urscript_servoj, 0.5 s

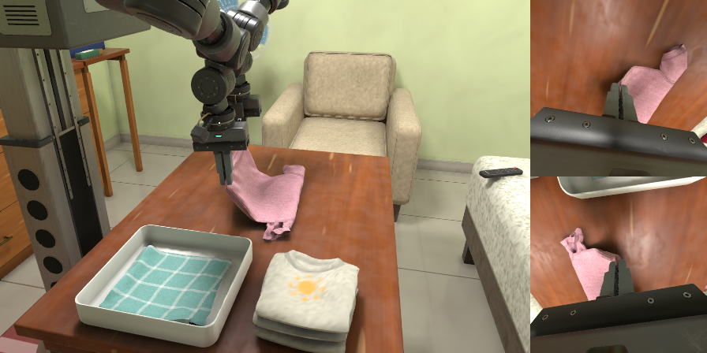R joints 81 18 -115 110 -66 -22 85, 423 -135 116, 7 1 -100, -99 -10 -7, 3. L joints 81 10 -116 111 -68 -22 106, 399 90 115, 7 0 -100, 99 10 7, 3. Torso joints 835. Camera 677 -901 510, -19 88 -44, 98 21 0
servoj([1.4159, 0.3114, -2.0105, 1.9254, -1.1492, -0.3753, 1.4758]) # right
rq_move(247) # right
servoj([1.4058, 0.1684, -2.0166, 1.9288, -1.1932, -0.3867, 1.8432]) # left
rq_move(248) # left
set_torso([0.835])

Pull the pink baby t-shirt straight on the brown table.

servoj([1.5251, 0.3094, -1.9571, 1.9129, -1.1978, -0.2640, 1.5075]) # right
rq_move(252) # right
servoj([1.5203, 0.2089, -1.9585, 1.9118, -1.2241, -0.2630, 1.7572]) # left
rq_move(254) # left
